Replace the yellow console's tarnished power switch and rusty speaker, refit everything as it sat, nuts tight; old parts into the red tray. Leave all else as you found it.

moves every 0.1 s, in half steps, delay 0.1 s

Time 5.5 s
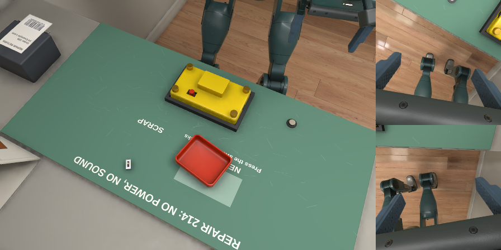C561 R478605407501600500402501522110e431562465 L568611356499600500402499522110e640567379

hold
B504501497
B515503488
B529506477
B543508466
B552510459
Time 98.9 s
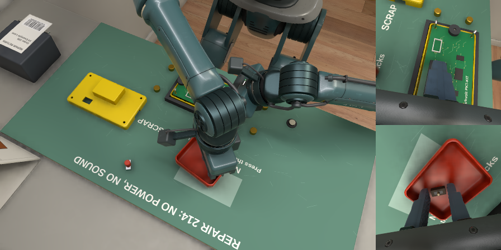C561 R513645304501600500472501596026e481574371 L513640343435569533546501589000e622616325

R485458529500488500500e462456517 L503506500
R471472555500478500500 L510494496
R458488577502468499500 L518480493500500497540
R450496592502462499500 L521462487498500494500
R448500601500458500500 L522456486494500490500
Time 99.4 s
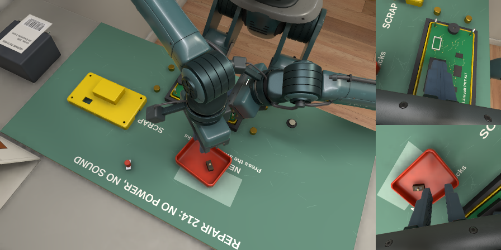C561 R506638317501600500454501589021e462564380 L515637341437570533546500589008e624613325

R445502604500456500500 L515472492487500476500
R443504605503456500500 L502492499481500463500
R445504604503456500500e428488579 L491506502477500459500
R443506605501456502500e432490586 L490510504476502457500
R445504604500456500500e437496592 L490510506476502457500
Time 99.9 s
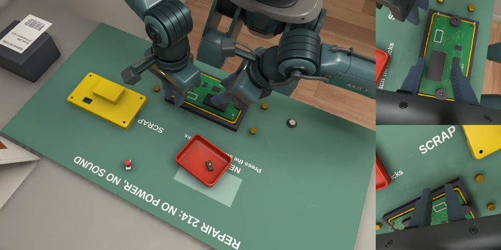C561 R491638345501600499423501563021e440560401 L517633341459589521547500588040e609603318

R445504604503456500500 L490510506477500459500
R448504599503460500500 L491510505479500460500
R453502586501464502500 L491508505481500463500
R461502571501470502500 L493506504485500473500
R469502556500476500500 L496504501490500482500
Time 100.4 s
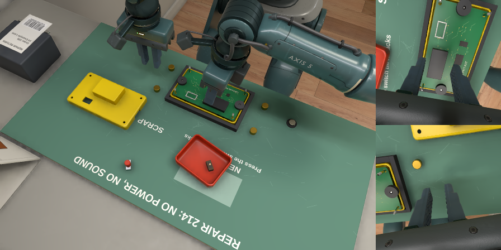C561 R479639369501600499406501534021e429562422 L514635342491599504547500588040e589596317

R480502538500484500500 L500502500495500491500
R487502525503490500500
R494502511
hold
R500500500
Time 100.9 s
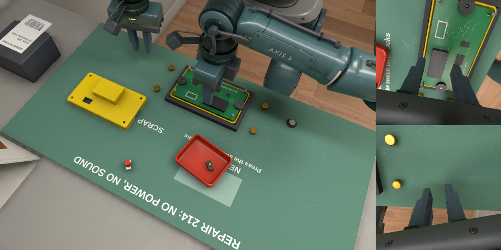C561 R473639378501600500402501521021e426565434 L514635342499600500547501588040e584594318

hold
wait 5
L500514500
L501526502
R501500502 L501528502
L500522500e503504500
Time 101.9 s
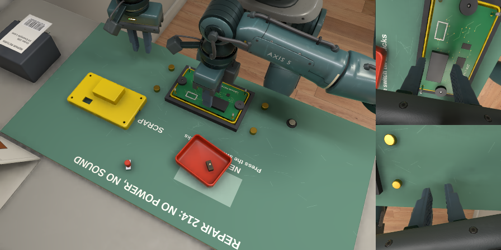C561 R473639378501600500402501521021e426565434 L514640342499600500547501588040e584596318

L500520500
L500516500
L500510500
hold
hold
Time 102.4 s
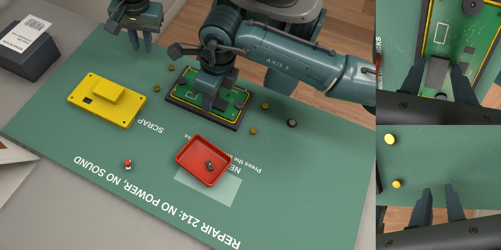C561 R473639378501600500402501521021e426565434 L514643342499600500547501588040e585597318

L500500500500500500460
hold
hold
hold
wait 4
R515494492 L500488500
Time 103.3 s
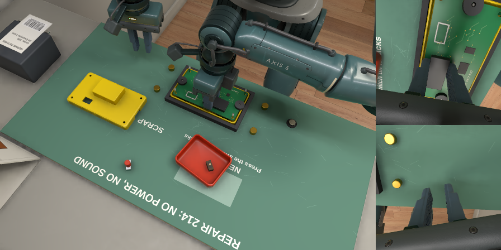C561 R473639378501600500402501521021e426565434 L514643342499600500547501588027e585597318

R534490481e513480460 L500476500
R562492465e523472426 L500470500
R584498453 L502470499
R597502447 L506474489
R597504447497500500500 L514484480
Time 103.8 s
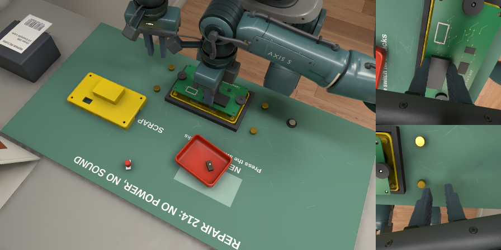C561 R488638370501600501402501521021e434560413 L514637342499600500547501588027e585594318

R584502456 L527492464
R566502466e547494435 L538496446
R548504476e536494456 L549498423
R531506486 L560502405
R513504494 L571506398
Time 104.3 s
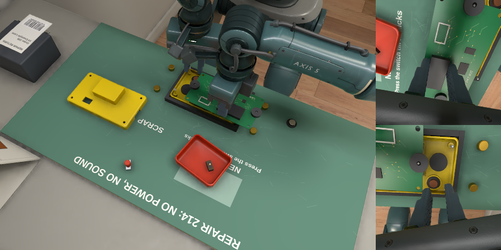C561 R507639361501600500402501521021e445559396 L524635328499600500547501588027e600593315

L572506397
L571504398
L570504401500498500500
L563506411
L552510426e534490505
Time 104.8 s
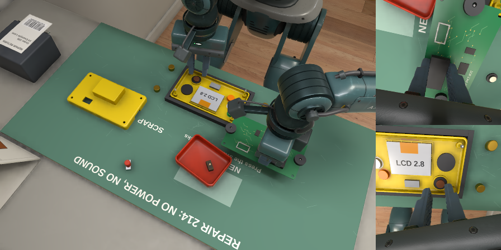C561 R508639360501600500402501521021e445559396 L544636300499600500546500589027e618592317

L538518446499500498500
L527528464
L514540483
L505542493
L500534500
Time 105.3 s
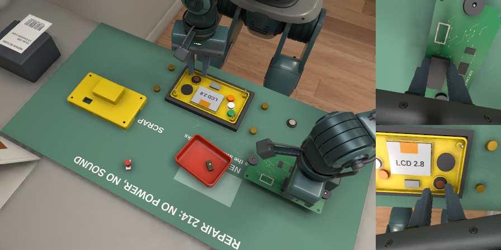C561 R508639360501600500402501521021e445559396 L551644289500600500546500589027e621594318

L498520501500500500511
L498510501
hold
hold
hold
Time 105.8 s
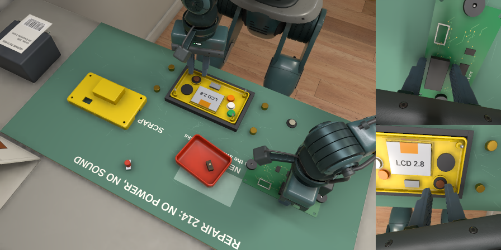C561 R508639360501600500402501521021e445559396 L551648289500600500546500589038e621595318

hold
R498512501 L501484502
R496526501 L504470510500500500483
R497530503 L509470535
R498526501 L516480561
R498520501 L524488585
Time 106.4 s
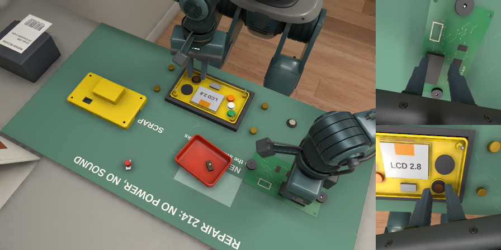C561 R507644361501600500402501521021e445562395 L552643295499600500546501589023e625593319

R498514501501500502479 L528492603
R500508500 L528492603
L525494592e537490512
L520496575e524490509
L516496561e519498507
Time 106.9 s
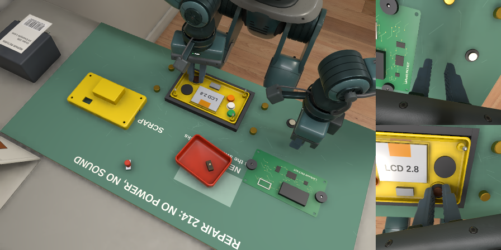C561 R507646361501600500402500521013e445563394 L559641320499600499546501589021e635592323

L513498542
L507500526501500502500
L502500511
hold
hold
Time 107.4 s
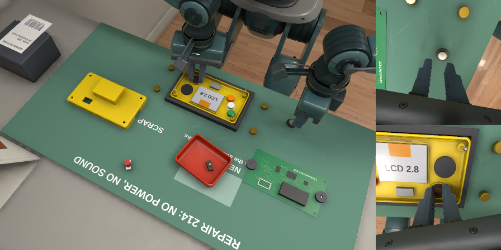C561 R507646361501600500402500521013e445563394 L562640328499600500546501589021e637593324

hold
R500482500 L497500505
R499464498 L495500510
R499452487 L496500511
R501454470 L497500508
R498474440
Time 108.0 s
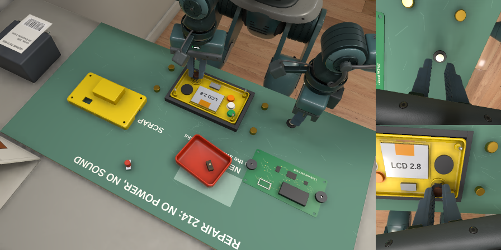C561 R507639359501600500402501521013e446559395 L561640330499600500546501589021e636593323

R496492408e531506465 L498500501
R496504386e543516452
R497508378e550524448
R495508379
R496506386
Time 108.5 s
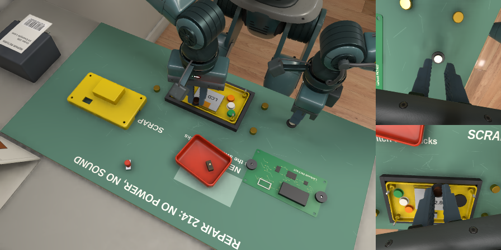C561 R506638332501600501402501521013e457564383 L561640330499600500546501589021e636593323

R497506405
R498506425
R498504449
R499502469500500500500
R500500484
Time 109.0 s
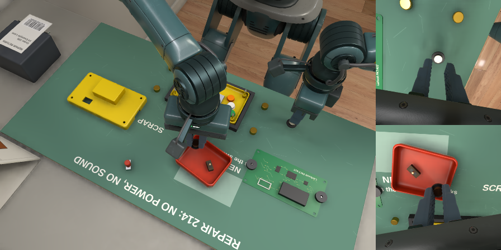C561 R506639311501600500402501521013e469570375 L561640330499600500546501589021e636593323

hold
hold
hold
R500512500 L500512500
R502524499 L500526500
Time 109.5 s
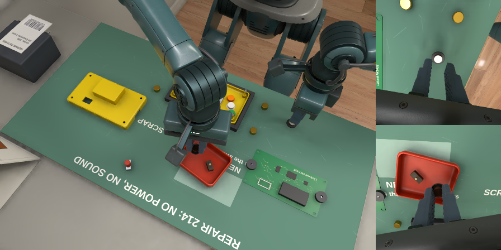C561 R506639310501600500402501521013e470571375 L561641330499600500546501589021e636593323

R502532499 L500530500
R502528499 L501524502
R502524499 L501520502
R500518500 L500516500500500500479
R500512500
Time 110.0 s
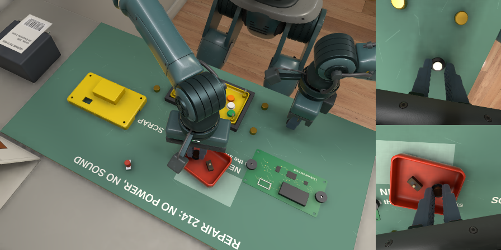C561 R506646310501600500402501521013e471575374 L561648330499600500546501589020e636596324

R500510500499500498510 L500502500
R500506500499500498506
hold
hold
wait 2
R500484500 L498482501500502500500
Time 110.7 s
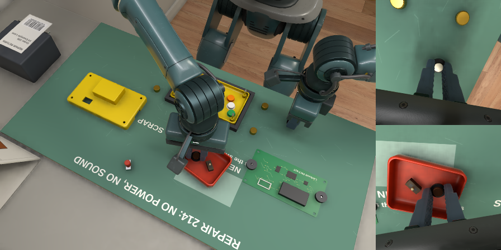C561 R506648310502600500402502521019e470576374 L561648330499600500546501589014e636596324

R497468500500504500515 L496464501
R475464498500526500500 L487450506500508500500
R448472495501552502500 L473450515500518500500
R424484489500574500500e478486511 L446462529499538498500
R410492488500590500500e475490514 L421478543499554498500
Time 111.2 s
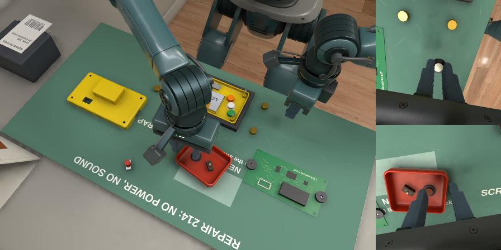C561 R497641308501600500415501553034e466572376 L554637333499600499559501580014e628593320

R403496489500596500500 L403492553502566499500
R409498490500592500500 L394498558501570502500
R421498492500580500500 L392502559501572502500
R435498493500566500500 L392502559498572501500
R455498494501546502500 L400502556498568501500e384492513
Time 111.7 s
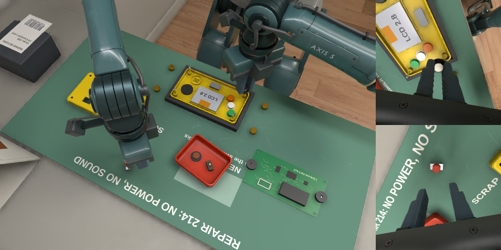C561 R474640305502600500477501597034e461572379 L526636349500600500596500528014e593594316

R473498497501528502500 L407502552501564502500e398490520
R490500498500512500500 L423500543501554502500
L440500534500542503500
L457500521500528503500
L474500512500516500500
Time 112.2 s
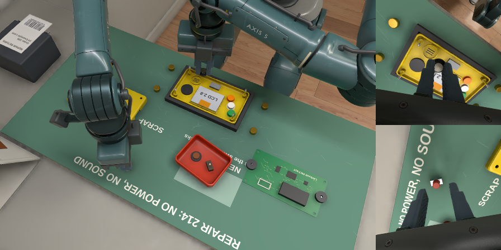C561 R470640305502600500490500600034e462573379 L507636359499600500598501483014e572592322

L488500505500508500500
hold
hold
hold
hold
L500514500
